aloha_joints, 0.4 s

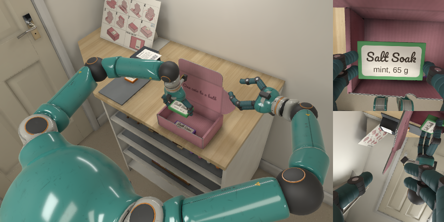R joints 127 78 -113 78 20 58 -38, 626 -165 252, 18 96 -20, -91 9 -42, 44, tips 0 -32 145, 12 30 146, -12 30 146. L joints 110 44 -65 95 -101 97 -16, 552 50 100, 21 5 -98, 1 -100 -5, 90, tips 0 57 146, 12 -50 147, -12 -49 147. Torso joints 382. Base. Camera -26 -443 913, 48 47 -74, 62 -78 -10
[1.924, 0.768, -1.142, 1.664, -1.771, 1.693, -0.275, 0.71, 0.000, 0.057, 0.146, 0.012, -0.050, 0.147, -0.012, -0.049, 0.147, 2.209, 1.354, -1.967, 1.354, 0.352, 1.016, -0.668, 0.35, 0.000, -0.032, 0.145, 0.012, 0.030, 0.146, -0.012, 0.030, 0.146, 0.382, 0.000, 0.000, 0.000]

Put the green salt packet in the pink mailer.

[1.842, 0.651, -1.199, 1.562, -1.873, 1.562, -0.274, 0.59, 0.000, 0.048, 0.146, 0.012, -0.042, 0.147, -0.012, -0.041, 0.147, 2.209, 1.355, -1.967, 1.356, 0.352, 1.015, -0.669, 0.35, 0.000, -0.032, 0.145, 0.012, 0.030, 0.147, -0.012, 0.029, 0.146, 0.382, 0.000, 0.000, 0.000]
